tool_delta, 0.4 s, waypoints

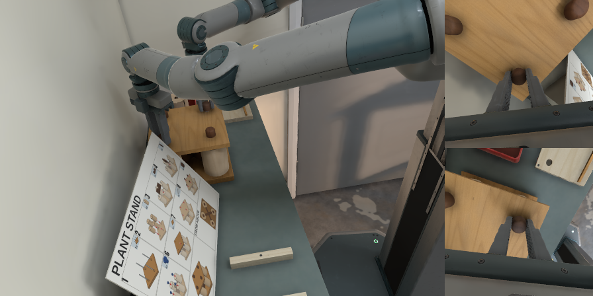R -124 589 963, 1 100 0, 95 -1 30, 28. L -253 589 798, 0 100 0, 81 0 -59, 29. Base. Camera 768, -7 63 77, 99 12 0

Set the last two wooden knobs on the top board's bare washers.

R500500500500500503472 L499500500500500503471 B500500500
